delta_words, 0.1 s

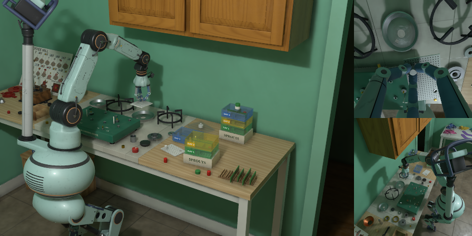R -200 952 2416, -2 100 9, 37 10 -92, 8, tips 0 -12 146, 11 6 146, -11 6 146. Base. Camera 1116, 0 41 91, 100 0 0

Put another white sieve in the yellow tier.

R away 1 tipaway 0 close 8t500515492i482489488m519489488 B498465500
